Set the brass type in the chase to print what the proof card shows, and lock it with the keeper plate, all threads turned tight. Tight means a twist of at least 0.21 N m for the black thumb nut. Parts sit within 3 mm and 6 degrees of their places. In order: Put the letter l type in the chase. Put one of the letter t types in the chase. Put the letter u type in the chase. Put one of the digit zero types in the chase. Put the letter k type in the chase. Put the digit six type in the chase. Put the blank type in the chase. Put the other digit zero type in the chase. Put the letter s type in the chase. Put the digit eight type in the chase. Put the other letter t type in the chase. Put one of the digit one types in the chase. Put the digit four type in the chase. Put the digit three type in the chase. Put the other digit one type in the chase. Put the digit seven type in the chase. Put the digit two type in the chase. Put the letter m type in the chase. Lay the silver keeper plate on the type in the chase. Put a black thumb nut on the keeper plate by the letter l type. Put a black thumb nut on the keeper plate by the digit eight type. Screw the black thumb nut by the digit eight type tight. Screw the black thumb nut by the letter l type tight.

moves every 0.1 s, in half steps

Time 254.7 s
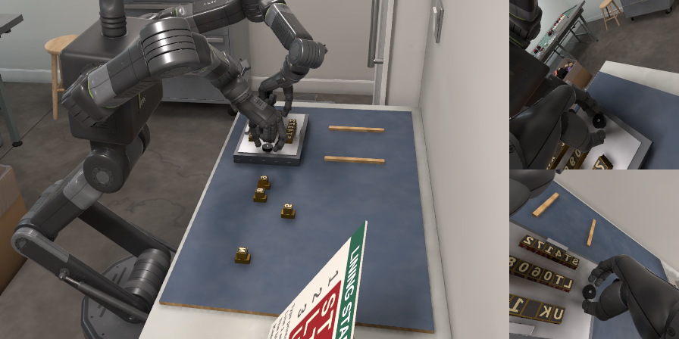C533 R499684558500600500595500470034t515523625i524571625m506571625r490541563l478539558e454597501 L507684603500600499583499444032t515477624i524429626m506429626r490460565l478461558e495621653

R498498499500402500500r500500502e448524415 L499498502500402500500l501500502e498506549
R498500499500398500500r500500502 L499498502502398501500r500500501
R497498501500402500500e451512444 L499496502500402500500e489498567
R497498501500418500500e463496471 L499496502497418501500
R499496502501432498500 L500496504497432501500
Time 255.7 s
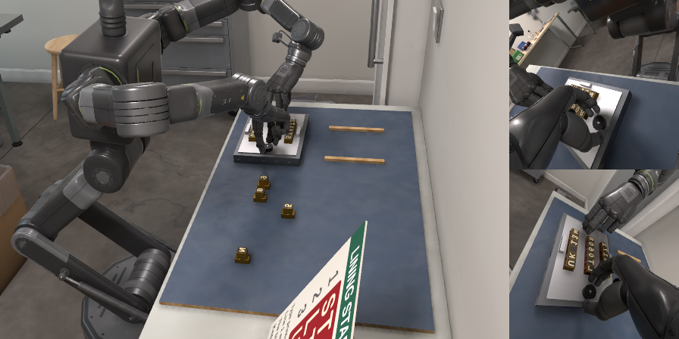C533 R499684557500600500548500588033t515523625i524571625m506571625r490541565l479539559e442615477 L507685603500600500569500572032t515477624i524429626m506429626r490460566l479461559e489622682

R498498499500426500500e530602491 L497496501500428500500
R498498499500408500500 L499498502500410500500
R497498501500404500500t500507500i500495500m500495500 L498498504498406499500t500496501i500506500m500506500
R498496504501420498500 L496496503497422501500
R496498503501446498500t500507500i500495500m500495500 L495496502497448501500t500496500i500506500m500506500
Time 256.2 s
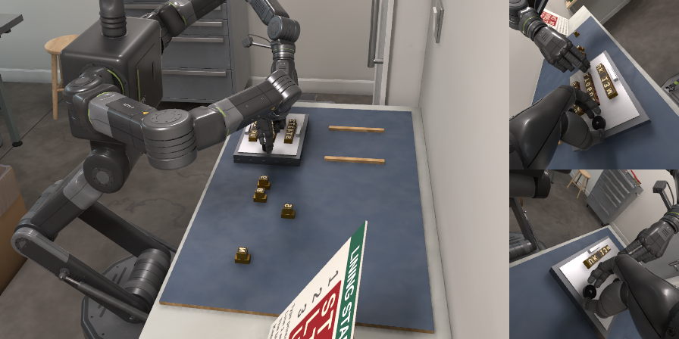C533 R499684557500600501476499597024t515528625i524567626m506567625r490541565l479539559e452633480 L507684604500600500504500600025t515474625i524434626m506434626r490460566l479461559e480614694

R497500501500476500500t500505500i500494500m500495500 L496498500500476500500t500494500i500505500m500505500
R498500499498504499500t500504498i500498499m500499499 L498498499501502498500t501491498i499504499m500504498
R498498499498530499500t501515495i499495498m500495497r500500499l500500499 L498498499500530500500t502479494i498509497m500509496r500500497l500500498
R498498499500556500500t502524491i498491496m500490495r500500497l501500497 L498500499500558500500t503471489i498511496m499513494
R500498500500584500500t503527490i498489496m500488495e453468465 L498500499500584500500t502476491i499509496m499510495r500500497l501500497
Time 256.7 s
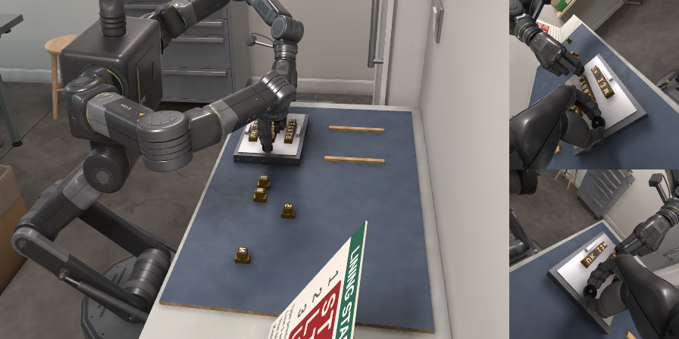C533 R498684557500600500500500600019t515531624i524564625m506565624r490541563l479539557e450633478 L507684604500600500527500596018t517470624i523438625m506437625r490460564l479461557e481618694

R499498502500594500500t504531487i498485495m500485494r500500497e452446472 L498498499500594500500t500477492i499510497m499512496r500500497
R499498502501586498500t504532486r500500497l501501498 L499498497500588500500t499479493m500511496l501499498
R499500502503576499500t503526489i498487496m499487495l501501498e473452495 L497500496500580500500r500500497l500500498e533516438
R500504500502570501500t504523490i498491497r500500497l500500498 L498506499499572502500t500485495i499505499m500508497r500500497l500500498
R500504500500562500500t504520491i498493497m499489495l500500498 L498506499499564502500t500488496i499503499m500506497l500500498
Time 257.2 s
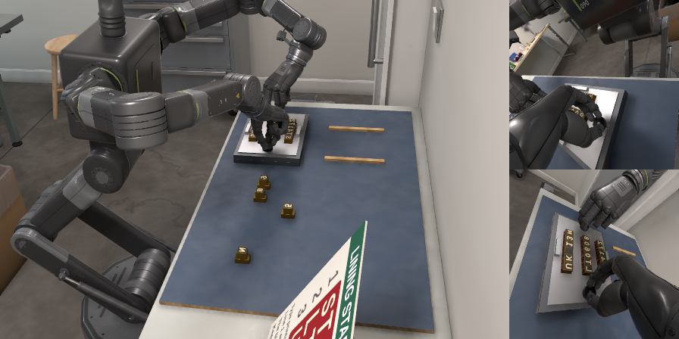C533 R498684558500600501567499575010t513537622i523559624m506564625r490541560l479540554e441620475 L507683604500600500584500554010t517466623i523443624m505439625r490460560l479460554e491625680

R500504500500554500500t504517493i499495498m500490496r500501497l500500498 L499506497500556500500t500491497i499501500m500504498r500499497l500499498
R501504498500548500500t504513495i499496499m500492497l500501498 L499506497500548500500t499494498i500499500m501503498l500499498e515504456
R501504498499546502500t503511496i499498499m500493497r500501498 L499506497500546500500t498496499i500499500m501502499r500499498
R500504500497544501500t503509497i499498500m499494498r500501498l500501499 L499506497500544500500t498497499i500498500m500501499r500499499l500499499
R500504500497544501500t503508498i500499500m500495498l500501499 L498506499500544500500
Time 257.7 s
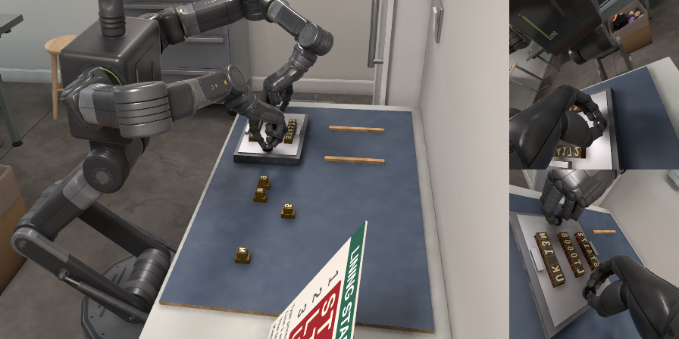C533 R498684558500600501591499541010t513537622i523559624m506564625r490542557l478541552e443616477 L507684604500600500599500515011t518466623i523441624m506439625r490458557l478459552e494626670

R501504498497544501500r499501499e522488523 L498506499500544500500t498496499i500500501m500503499r500499500e506496460
R499504497499544502500r499501499l500501499 L499506497500546500500t498493498i500501500m500504499
R498504499500544500500t503508498 L499506497500544500500t499489497i499503500m500506498r499499499e506492460
R501504498497544501500t503507498i499500500m499495498 L499506497500544500500t498490497m500505498
R501504498497544501500t503506498m499495498 L498506499500544500500t498492497i500502499
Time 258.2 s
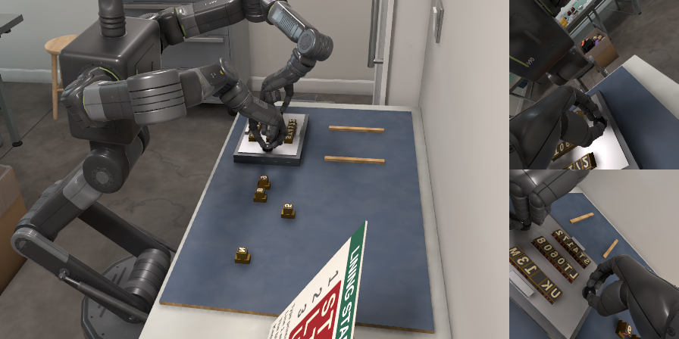C533 R498684558501600501600499507010t512537623i523559624m507564625r490543556l478542551e449613483 L507683604500600500598500479010t518465623i523441624m506439625r490457556l478459551e496624661

R500504500499544502500t504506498 L498506499500544500500t498494498i500501499m500504498
R500506500499544502500t504505498i500501500m500497499e531488540 L499506497500544500500t498496499m500503499e503500470
R498506499499544502500 L499506497500544500500
R498504499497544501500t506507498 L498506499500544500500t497493498i500502500m500504499
R500504500499544502500t506510497i499498500m500495498 L498506499500544500500t497493498i500503500m500505498e498488478
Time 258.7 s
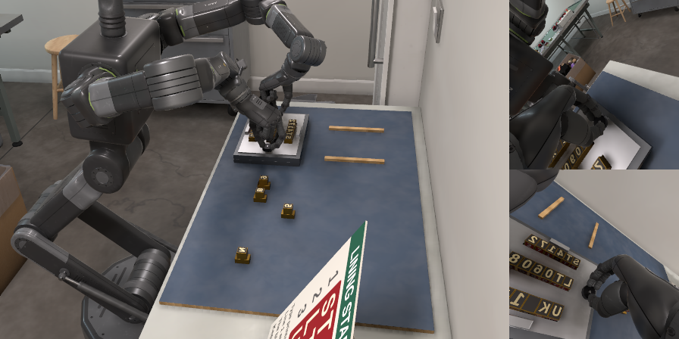C533 R498684557501600501595499468010t510536622i523560624m506563624r490543556l478542551e456610492 L507683603500600500583500443010t519464623i523440624m506439625r489457556l478459551e496624654

R500504500499546502500t507512496i499496499m500494498 L500506500500544500500
R499504502499538502500t507513496 L500508500500536500500t497495498m500504498
Rt508512496 L502508501499520502500t498497499i500502500m500503499
R499504502498506504500i499497499m499495498 Lt498498499i500501500m500502499
Rt508510497 L502508501500502500500t498499500
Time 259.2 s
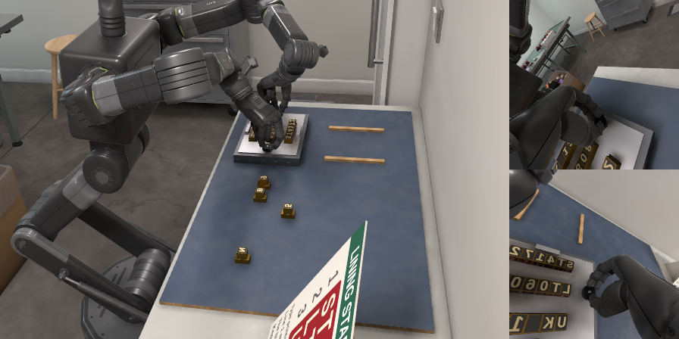C533 R499684558501600500584499446010t508536622i523560624m506563624r490543556l478542551e460610498 L507683603500600500567500426009t518464623i523440625m506439625r489457556l478459551e496622652

Lm500501499
Rt508508498i499499500m500496499r500500501l500500501 Lt498500500i500499500m500500499r500500501l500500501
Rt508500500i500503501m500501500r500500503 Lt498505500i500496500m500496500r501502503l501501503
Rt507491502i500508501m500506501r500498508l501499504 Lt498511501i500491501m500492501r501502506l500501503
Rt506486502i501511501m500508501r500498506l502496506 Lt498513501i501490501m500491501r500502508l500501504
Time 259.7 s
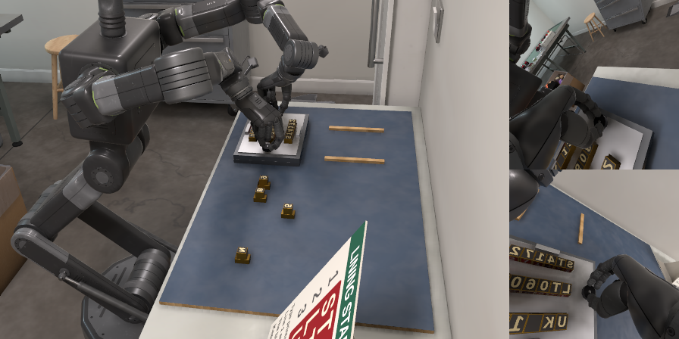C533 R498684558501600500584500446012t511536622i523562624m506564624r490542559l478542552e460609498 L507683603500600500566500425012t517465622i523439624m506436625r490459559l478459554e496622651

R500504500t505485502i501511501l501498507 Lt498514502i501488502
Rt505484503i500505501r500500502 Lt499507501i501488502r500500504
Rt505484502i500501500r500500502l500500503 Lt500502500i502487502l500500502
Rt502492501i500499500 Li502486503
R498498504498492499500t499501500i500499500r500500502 L495504504500492500500t500499500i502485503e500498500
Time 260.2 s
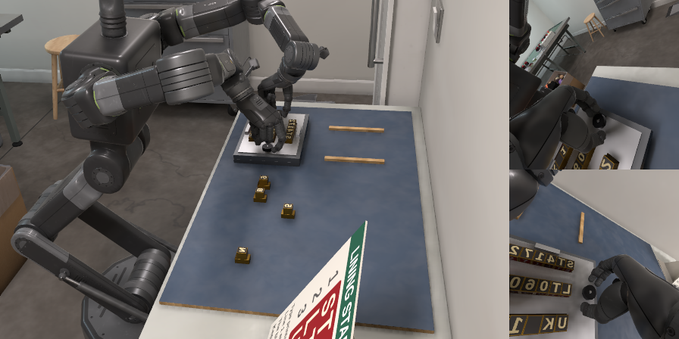C533 R499684557500600500584500446038t517518624i524571625m506571625r490541564l479539560e460610498 L507684603500600500566500425034t515478624i524427625m506430625r490460566l478460557e496622651

R497498501500476500500t498505500e485496481 L496500503498476499500i500499500l501501502e501496507
R496496498500456500500 L498496499498456499500i499505499
R496496498500434500500 L498496499500434500500i499506499
R497500501500428500500t500505500i500495500m500495500 L497500501500428500500t500495500i500505500m500505500e499508536
R501500503500440500500t500510500m500490500 L496500503500440500500t500490500i500508500
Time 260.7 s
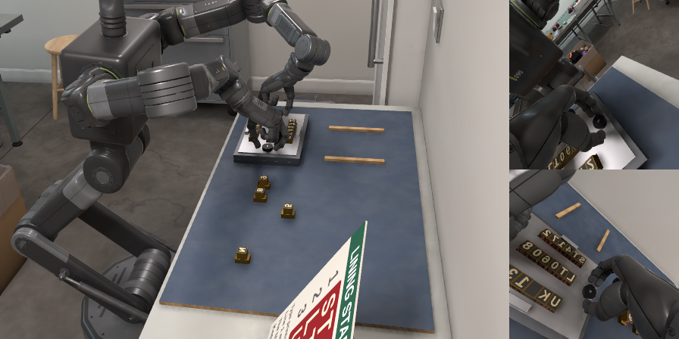C533 R499684557500600500600500493029t515524624i524569625m506569625r490541566l479539560e453612488 L507684603501600500594500466030t515475624i524429625m506432625r490460566l479461559e496623657

R501498503501460498500t500505500i500495500m500495500 L495498504499460502500i500511500
R499498502501482498500t500505500i500495500m500495500 L497498505499482502500t500499500i500505500m500505500
R500498500500502500500t500499500i500495500m501500500 L498498504500504500500t501501499i500505500m500505500
R500500500500524500500t501512497i499495499m500494498r500500499l500500499e515490519 L497500501500524500500t502492498i499503499m500502499e500494484
R500500500500538500500t502526491i498491496m499489495r500500497l501500497 L497500501500538500500t503478494i498509497m500506497r500500498l500500498
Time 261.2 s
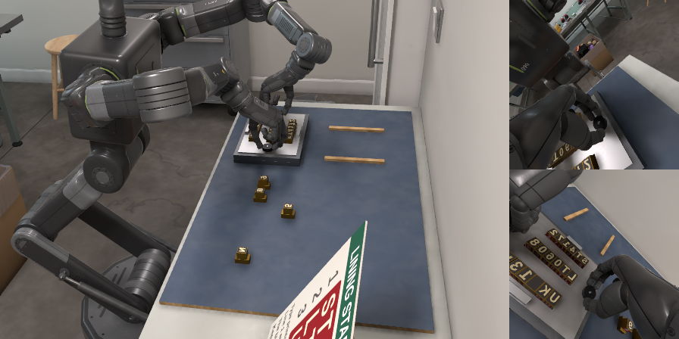C533 R499684558500600500600500495020t515528625i524563625m506563625r490541565l478539559e451613485 L507684604500600500595500468021t515473624i524437626m506438625r490460566l479461559e496623659

R499498502500544500500t503529490i498490496m499488495 L499498502500544500500t503466487i498514494m500511494r500500497
R500498500500544500500t504526491r500500497 L499500502500544500500t503464485i498516494m500513494l501500497
R500502500500544500500t504518494i499495499m500492497r500500497l501501497 L497502501500544500500t502470488i498513495m500511495r500500497e500496479
R500504500500544500500t504515494i499497499 L499504502500544500500i498512496m499511495r500500497l501499498
R500504500499544502500t505516494i499496499m500492496r500500497e525490541 L500504504500544500500t501475489i498511496l500500498
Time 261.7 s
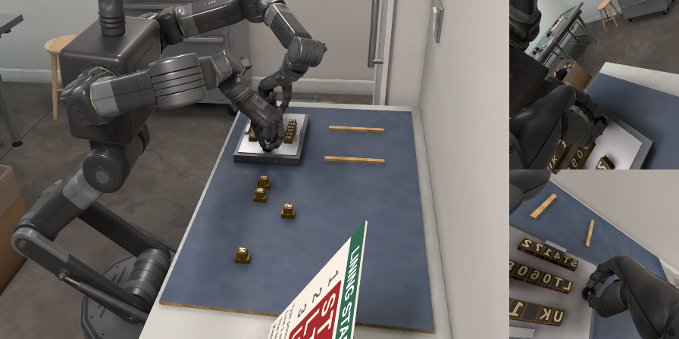C533 R499684558501600501590500457009t510535623i523558623m506561625r490541560l479540555e457610494 L507684603500600499575499434009t519465623i523440624m506440624r490460562l479460555e496622653

R500504500499536502500t507518493m500491496r500501497l500500498 L501506503500536500500t500479491i499509497m500508496r500500497l500500498
R498504499499520502500t507516495i499497499m499492497l500500498 L501506503t499483493i499507498m500506497l500500498
Rt507513495i499499499m499493497r500501498l500500498 L501506503500506500500t497486495i500506499m500504498r500500497l500499498
Rt507511497m499494498r500501498l500501498 Lt497489496i500504499m500503499l500499498
Rt507509497i500501500m500495498 Lt497490497m500502499r499499498l500499498
Rt507508498m500496499 Lt497492497i500502499m501501499l500500499
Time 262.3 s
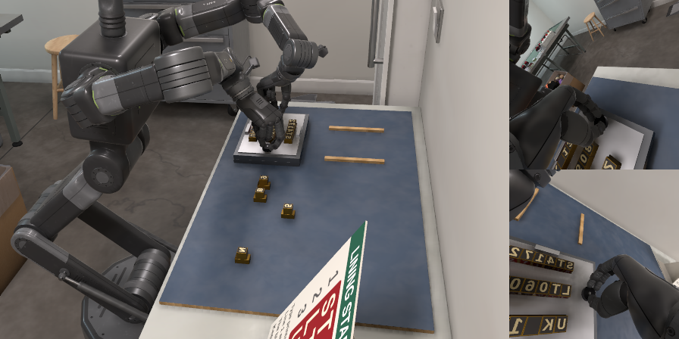C533 R499684557500600500584500446010t510535623i523559623m506561624r490542557l478541552e460609499 L507683603500600500566500425009t520465623i523441624m505440624r490459557l479459552e496622652

Rt506501500i501505501m500501500r500499502l500500502 Lt496499499i500497500m501497500r500500502l500500502
Rt505492501i501510502m500507501r500498507l501499505 Lt495508501i501491501m501492501r500501506l500501503
Rt505488502i501512502m500510501r500499506l500499504 Lt495512501i501489501m500490501l500501507
Rt505486502 Lt495514502i501488502m500492501
Rt506486502r500500502l500500502 L497504501t496516502i500494501r500500502
